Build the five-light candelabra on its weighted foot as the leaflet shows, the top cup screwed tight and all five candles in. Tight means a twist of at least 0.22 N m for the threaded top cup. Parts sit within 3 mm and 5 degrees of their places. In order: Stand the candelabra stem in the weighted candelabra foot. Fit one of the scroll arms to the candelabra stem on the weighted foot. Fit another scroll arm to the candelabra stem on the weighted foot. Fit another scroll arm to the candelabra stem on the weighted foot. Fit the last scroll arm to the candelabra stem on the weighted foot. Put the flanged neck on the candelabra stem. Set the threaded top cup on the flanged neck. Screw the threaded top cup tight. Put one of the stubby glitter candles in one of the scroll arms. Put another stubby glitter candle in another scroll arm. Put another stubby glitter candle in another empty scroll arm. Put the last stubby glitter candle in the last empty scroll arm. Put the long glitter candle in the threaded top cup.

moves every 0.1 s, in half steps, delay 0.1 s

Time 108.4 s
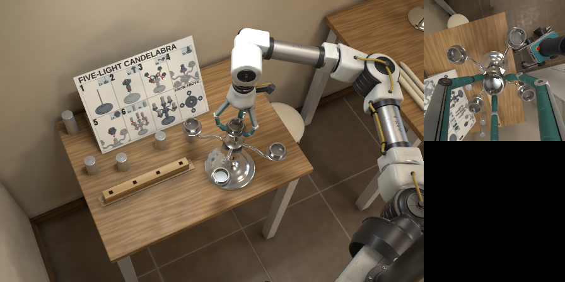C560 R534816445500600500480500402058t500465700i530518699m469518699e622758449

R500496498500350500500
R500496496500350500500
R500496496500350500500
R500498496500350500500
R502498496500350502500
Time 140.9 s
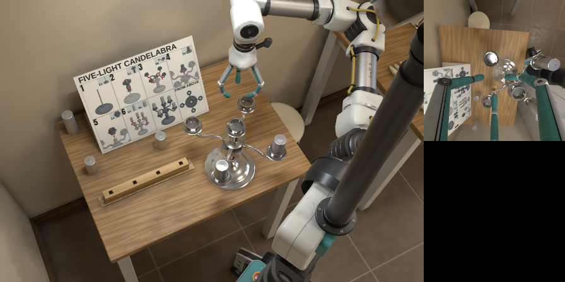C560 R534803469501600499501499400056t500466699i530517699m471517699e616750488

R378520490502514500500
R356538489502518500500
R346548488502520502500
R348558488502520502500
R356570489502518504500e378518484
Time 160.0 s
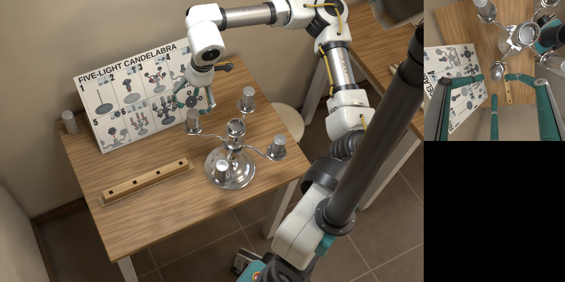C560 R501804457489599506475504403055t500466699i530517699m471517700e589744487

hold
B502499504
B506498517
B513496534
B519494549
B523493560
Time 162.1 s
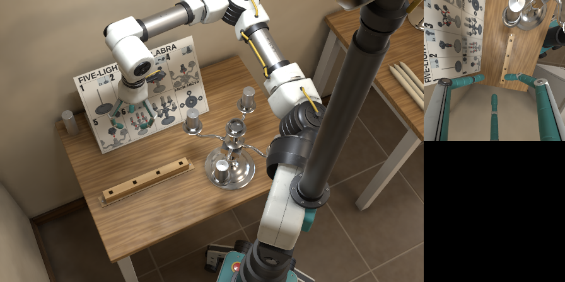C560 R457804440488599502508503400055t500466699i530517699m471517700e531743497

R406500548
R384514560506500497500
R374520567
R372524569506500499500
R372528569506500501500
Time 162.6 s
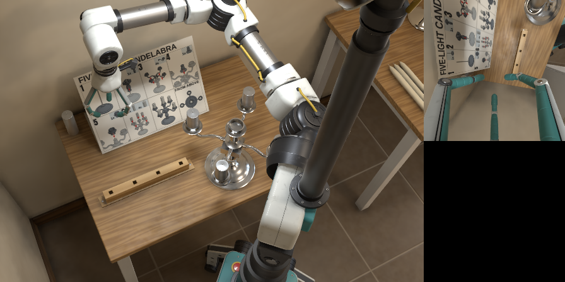C560 R437804451490599505509505401055t500466699i530517699m471517700e521744491

R376542567506500501500
R382556566508500501500
R394576563508502501500
R406592560508502501500
R421610552508500501500
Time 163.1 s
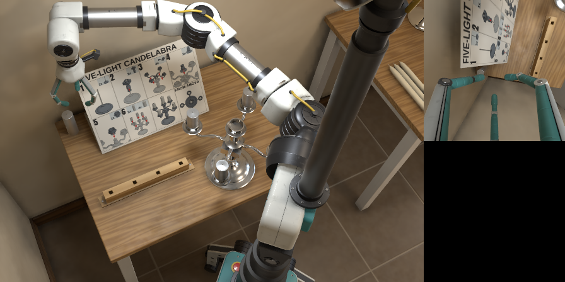C560 R411814466492599508508509401055t500466699i530517699m471517700e504749479

R434622545508500501500
R452628537508500499500
R467624528
R480606520506500501500
R489580513
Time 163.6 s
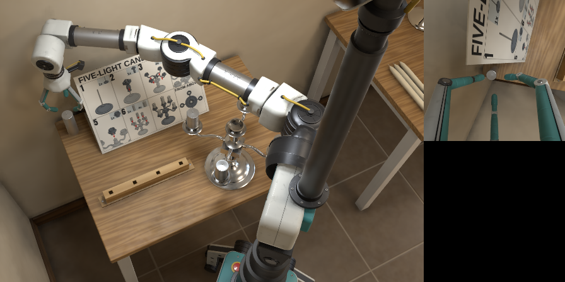C560 R397840476494599512508512401055t500466699i530517699m471517700e492763465

R497546506
hold
hold
hold
hold
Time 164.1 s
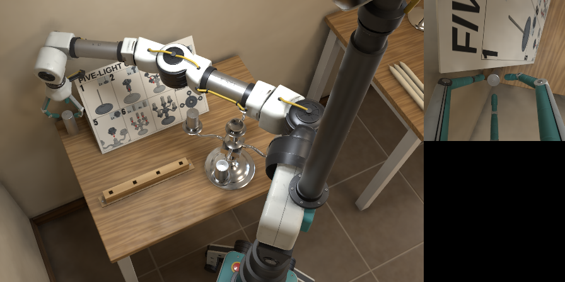C560 R395851478493599514508514401055t500466699i530517699m471517700e490769462

hold
hold
R504496496
hold
R504496496
R504496496
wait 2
R500520498
R496544500
R496564502
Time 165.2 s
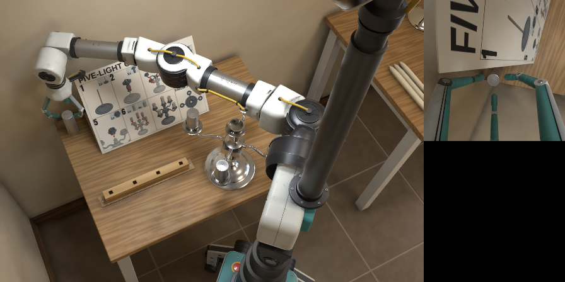C560 R395851478493599514508514401055t500466699i530517699m471517700e490769462

R496562504
R500542502
hold
hold
hold
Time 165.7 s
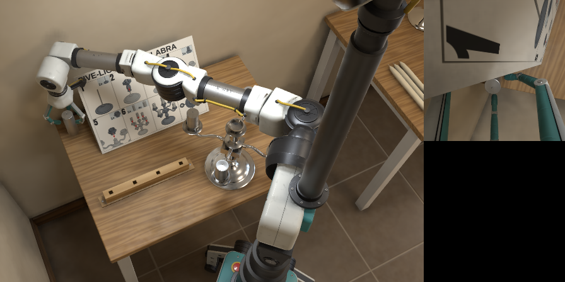C560 R394862479493599514508514401055t500466699i530517699m471517700e487776455

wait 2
Rt500502501i498499501m503498500
Rt500508501i493496501m508495500
Rt500512500i490494500m511494500
Rt500513500i489494500m511494500
Rt500512500i489494500m510495500
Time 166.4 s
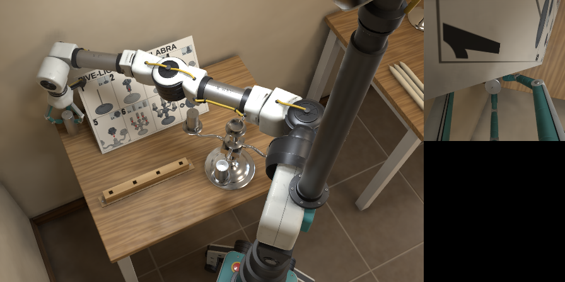C560 R394862479493599514508514401040t500474700i524513700m478513700e487776456

Rt500504498i496498498m506496497
Rt500507496i491494495m511492494
Rt500509496i489493495m513490494
R504492498t500509497i489494496m512491496
R505470493i489495497
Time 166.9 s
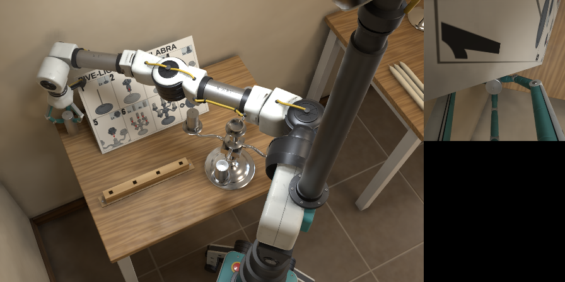C560 R394863479493599514508514401033t500477699i520511699m480512699e488776456

R507442489
R510406485
R514378480i488494497m513491496
R514360476t500510497i487493496m515490495
R515354474t500512497i485492495m517489494
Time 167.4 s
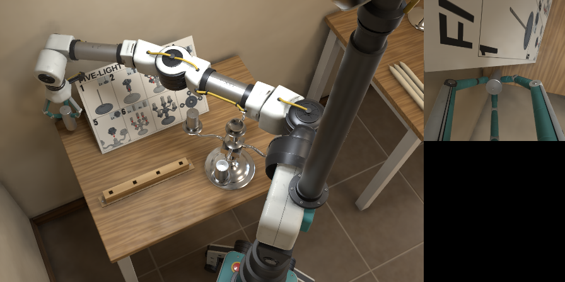C560 R395847477492599514508515401033t500478699i520512699m480512699e491765463

R517354474500498498500i484491495m517488494
R526354477500494498500
R538358478500488498500
R554364478498480498500e538426538
R572374480498472496500e558436552
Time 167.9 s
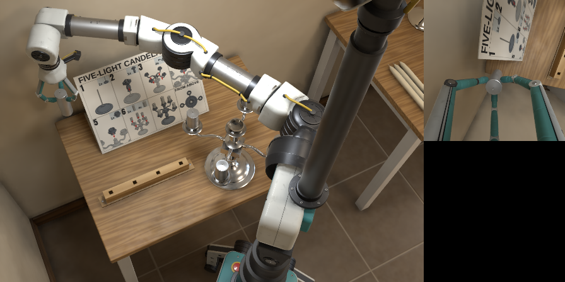C560 R399820473492599514511515402033t500478699i519512699m480512699e494752467

R589384483498464496500e571442563
R605398485498456496500
R617410486498448496500
R628424489498442496500
R632436490498438496500
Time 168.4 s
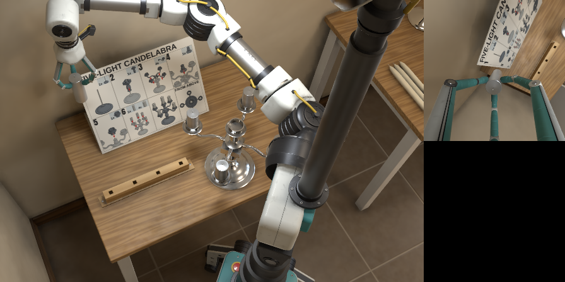C560 R417796470490599511537514408033t500478699i519511699m480512699e510740482

R638448492498436496500
R640456492498436498500
R642460491498434498500
R644462493498432498500
R644464493498432500500
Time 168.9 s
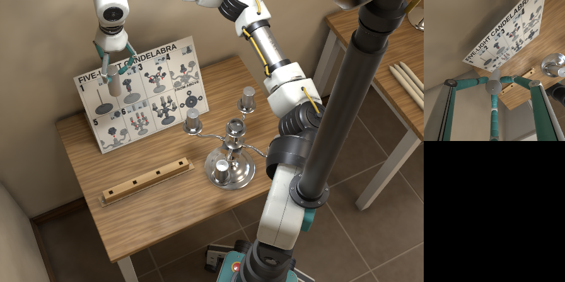C560 R446785469487599505574513434033t500478699i519511699m480512699e534739497

R642466493498432500500e617522540
R638468494500436502500e616520532
R628472493500440502500
R598492494500454502500
R564510495500468500500
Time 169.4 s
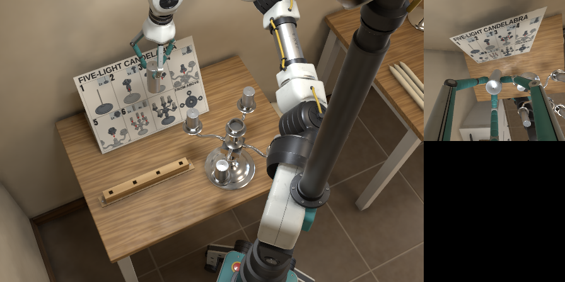C560 R478778468484599498597515480033t500478699i519511699m480512699e562744507

R532516497
hold
hold
hold
hold
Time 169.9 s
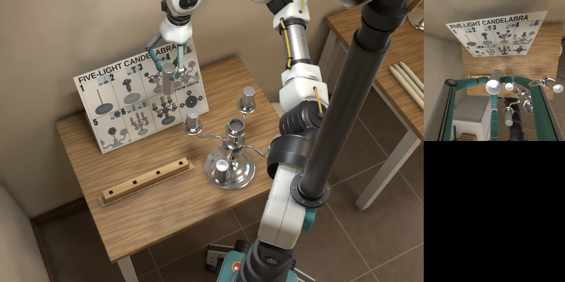C560 R484780468485599496598515490033t500478699i519511699m480512699e565746508

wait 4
R500498498
Rt499512497i485493495m518488493
hold
hold
R502496496
B493501500
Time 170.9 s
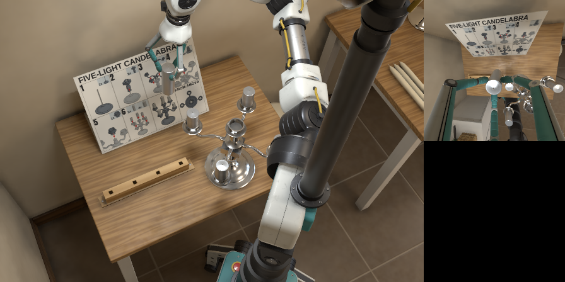C560 R483781468485599496598514490033t500478699i519512699m480512699e565746508

B480502501
B466503501
B455503501
B446504501
B440505502
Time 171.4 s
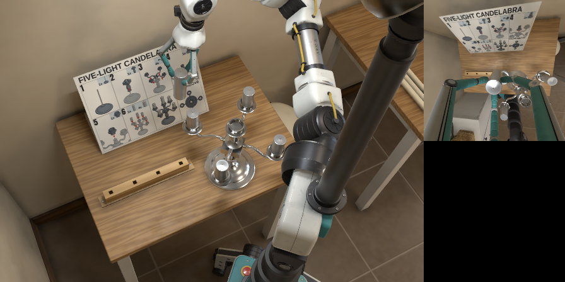C560 R495780463485599496598514490033t500478699i519512699m480512699e577746502

B438505502
B439505501
B444505501
B453504501
B464503501
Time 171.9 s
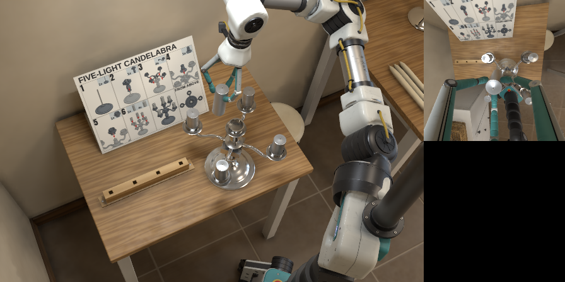C560 R524780449485599496598515491033t500478699i519512699m480512699e605746490

B477502500
hold
hold
hold
hold
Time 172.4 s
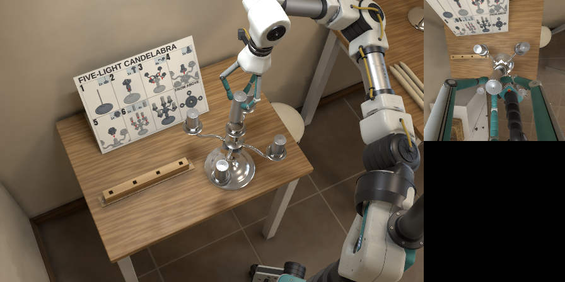C560 R533780445485599496599515491033t500478699i519512699m480512699e614746486

hold
hold
hold
R504510498500500496500
R506524497501500492500
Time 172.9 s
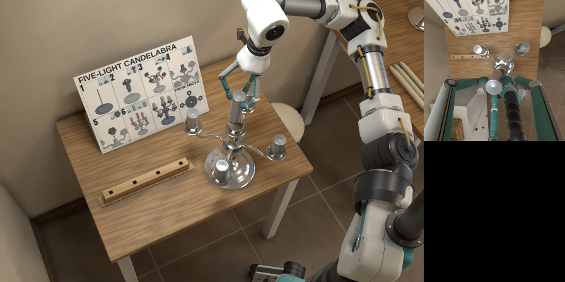C560 R533780445485599496599514491033t500478699i519512699m480512699e614746486

R506536497501500492500
R504538498501500494500
R504526498
hold
Rt499512497i486492495m518489493
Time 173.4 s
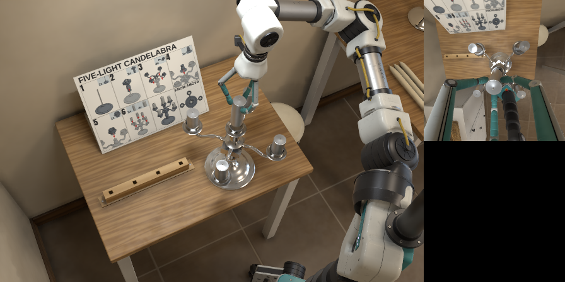C560 R534787446490599496599510491033t500478699i519512699m480512699e614748486

hold
hold
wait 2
R504496496
hold
hold
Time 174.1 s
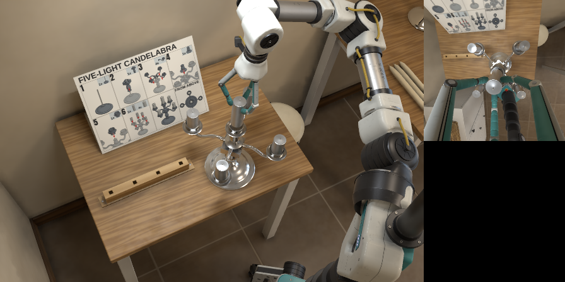C560 R534788446490599496599510491033t500478699i519511699m480512699e614748486

hold
R502508498
R502518496
R502526496
R502526496
R502526498
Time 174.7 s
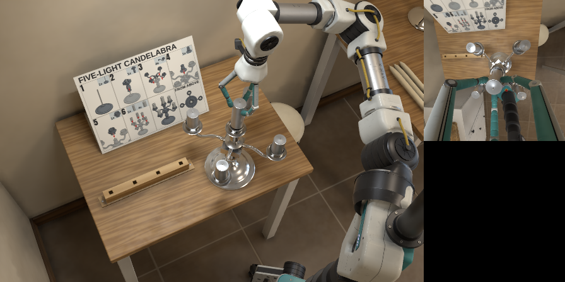C560 R534790446490599496599510491033t500478699i519511699m480512699e615749486

R502524498
R502516498
hold
R502500496
hold
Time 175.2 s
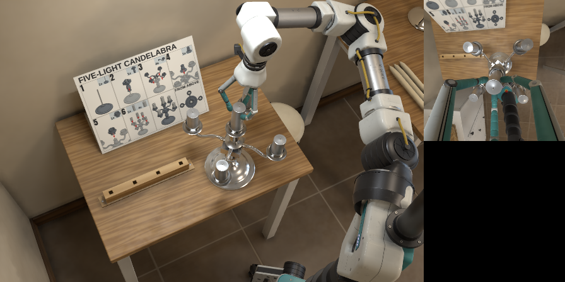C560 R534795446490599496599510491033t500478699i519511699m480512699e616751487

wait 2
Rt499512497i485494495m518488493
Rt500506499i493497498m509494497
Rt500499500i500499500m501500500
Ri501500500m499501500
R500496496t500499500i501501500m499501500
R500482496t500498500i502501500m499501500
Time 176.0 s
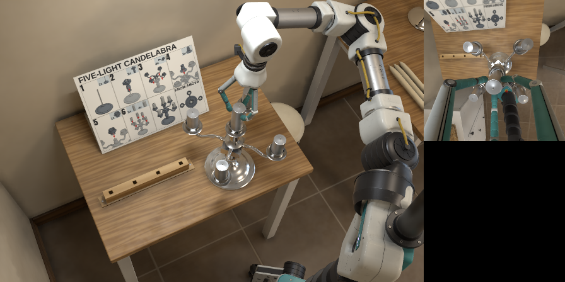C560 R534795446490599496599510491037t500476699i521512699m478513699e616751487

R502458496t500497500i502501500m498501500
R502430498t500492500i507504500m493504500
R502406498t500487500i512507500m489506500e487466493
R502400496
R502406496
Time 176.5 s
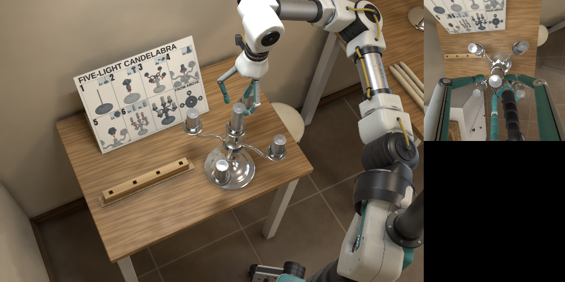C560 R534784446489599496599510491058t500464699i531518699m470518700e614748486

R502432496m498501500
R502460498
hold
hold
hold
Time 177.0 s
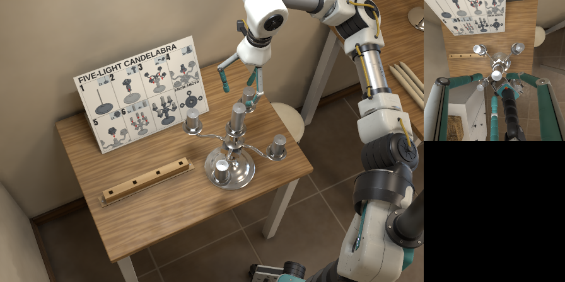C560 R534773446490599496599510491065t500461699i534520699m467520699e611742484

hold
hold
R502498496
hold
hold
